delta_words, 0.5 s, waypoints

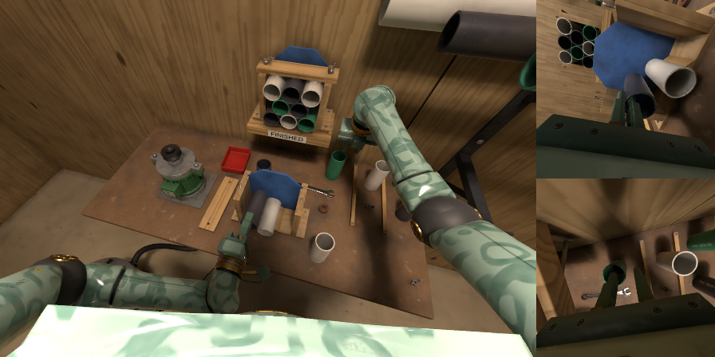R 265 511 489, 9 96 25, 96 -2 -27, 28. L -52 553 266, 27 6 96, -2 100 -5, 4. Base. Head 3 54. Camera 663, 0 81 59, 100 0 0

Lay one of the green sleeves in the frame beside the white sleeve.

R down 4 away 2 tipnear 1 cw 1 tipleft 1 L right 1 up 1 near 1 tipaway 0 close 4 B500500500 E501500
